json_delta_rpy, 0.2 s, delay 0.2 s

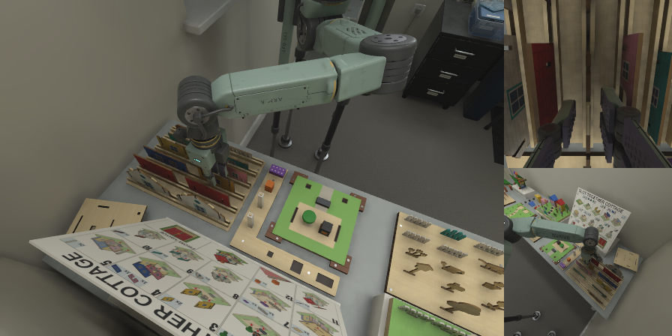R 742 -91 72, 0 0 -100, -100 1 0, 24. Base. Camera 1011 145 621, -50 -24 -83, -43 90 -1

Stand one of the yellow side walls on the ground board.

{"arm": {"position": {"x": 0.0, "y": -0.1, "z": 0.8}, "grip": 0.00}}
